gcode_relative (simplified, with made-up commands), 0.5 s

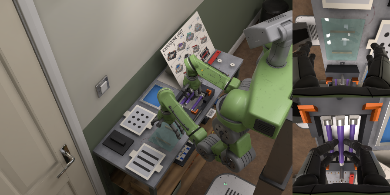R 456 -182 75, 0 0 -100, 100 0 0, 9, tips 19 -13 146, 18 12 147, -18 13 146, -18 -13 146. L 446 90 89, 0 0 -100, 100 0 0, 126, tips 18 82 142, 18 -81 143, -18 -81 143, -18 81 143. Base. Camera -134 942 1562, 41 -50 -76, -82 -56 -7

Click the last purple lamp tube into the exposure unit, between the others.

T1 G91 G1 X-0.3 Y-0.5 Z-33.8 A0.0 B0.0 C0.0 S0.0
